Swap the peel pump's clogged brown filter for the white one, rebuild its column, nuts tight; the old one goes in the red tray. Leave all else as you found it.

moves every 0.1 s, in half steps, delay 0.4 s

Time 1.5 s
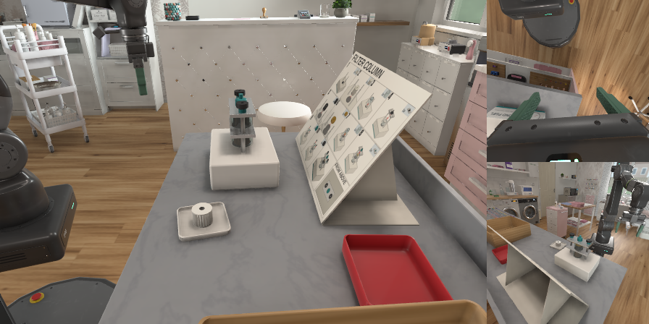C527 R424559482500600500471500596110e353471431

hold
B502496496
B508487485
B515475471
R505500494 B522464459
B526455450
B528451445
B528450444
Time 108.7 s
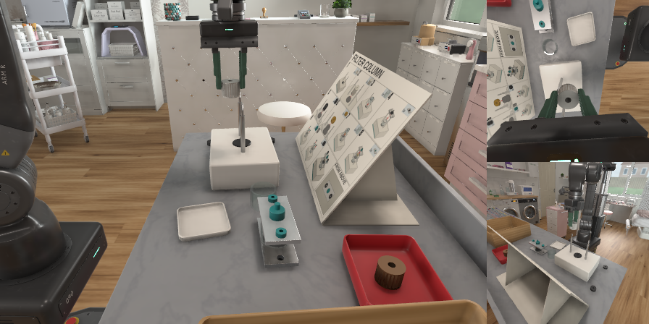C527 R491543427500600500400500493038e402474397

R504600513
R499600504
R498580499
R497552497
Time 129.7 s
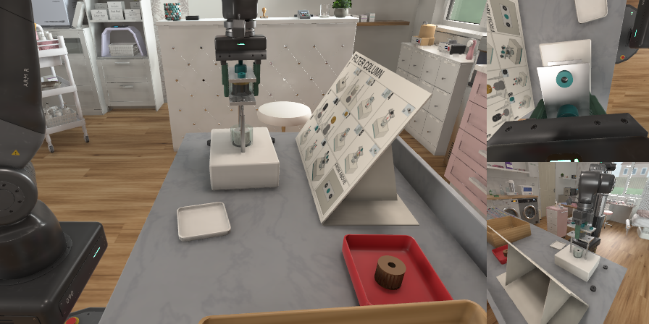C527 R495553441500600500400500493058e411478406

R498506499
R497506497
R497508497
R498508499
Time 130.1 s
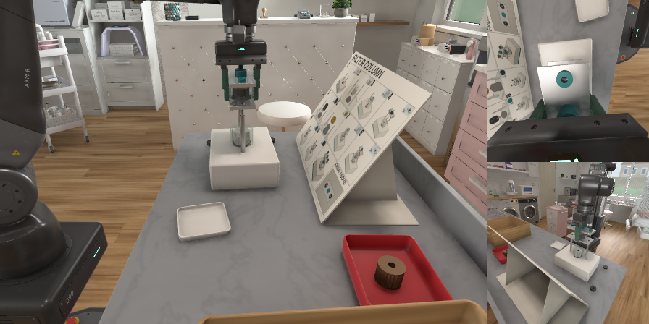C527 R495555441500600500400500493058e411478406

R498508499
R498506499
R499506498
R499506498
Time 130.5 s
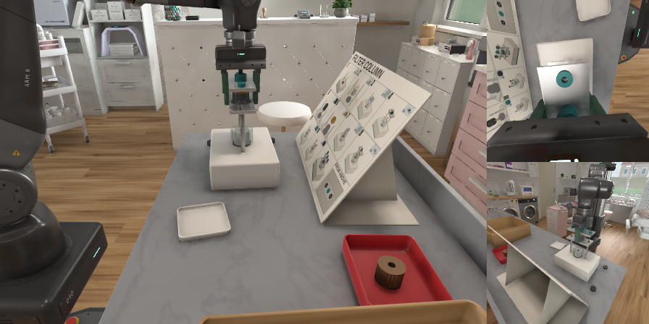C527 R495558441500600500400500493058e412478407

R497506497
R497506497
R498506499
R498506499
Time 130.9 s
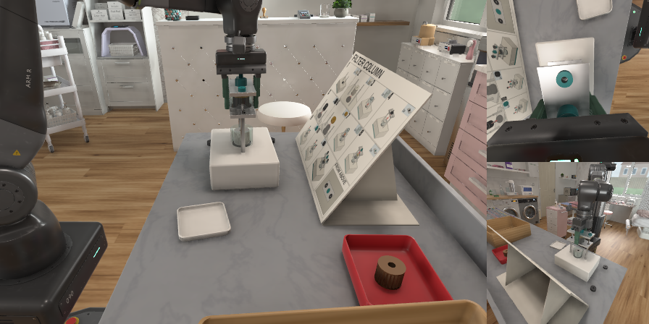C527 R495560441500600500400500493058e412478407

R498506499
R498506499
R498508499
R498508499
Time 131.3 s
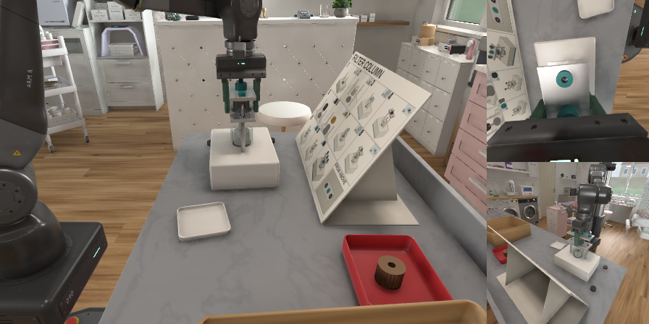C527 R495563441500600500400500493058e413478407

R497506497
R497506497
R498506499
R498506499
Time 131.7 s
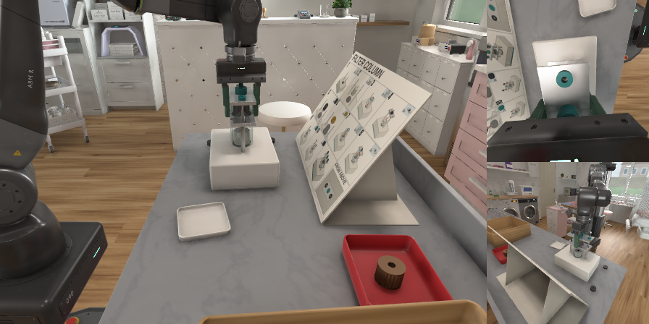C527 R495565441500600500400500493058e413479408

R498506499
R498508499
R498508499
R499506498
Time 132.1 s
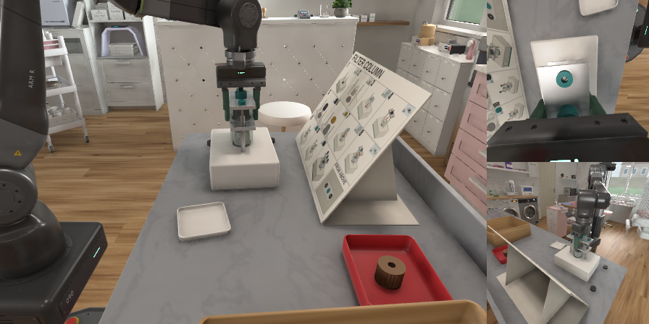C527 R495568441500600500400500493058e414479408

R499506498
R498506499
R498504499
R498500499
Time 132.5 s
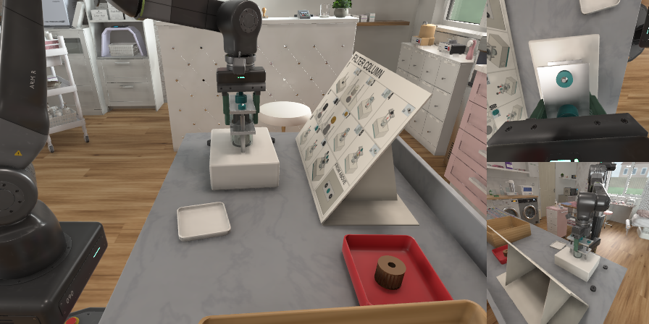C527 R495570441500600500400500493058e414479408

hold
hold
R498500499500500500514
hold
